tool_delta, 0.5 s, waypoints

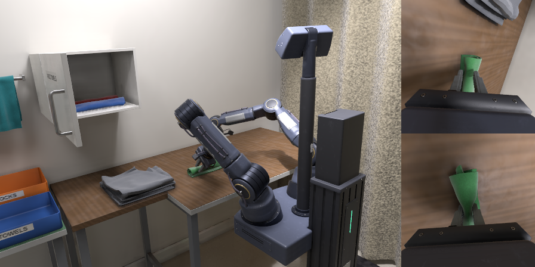R 81 639 1599, 10 99 -14, 57 -17 -81, 20. L -41 613 1465, -38 77 51, -45 -64 62, 24. Base. Camera 665, -2 28 96, 100 6 0

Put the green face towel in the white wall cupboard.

R500500500500500500498 L480523487536499500540 B500500500
